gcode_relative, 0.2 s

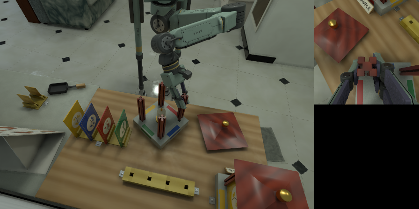R 721 14 185, 45 32 -83, 59 -81 0, 22. Base. Camera 1129 -158 724, -60 9 -79, 13 99 2

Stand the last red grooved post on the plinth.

G91 G1 X-0.1 Y0.9 Z-5.7 A-0.5 B0.1 C0.5 S0.0
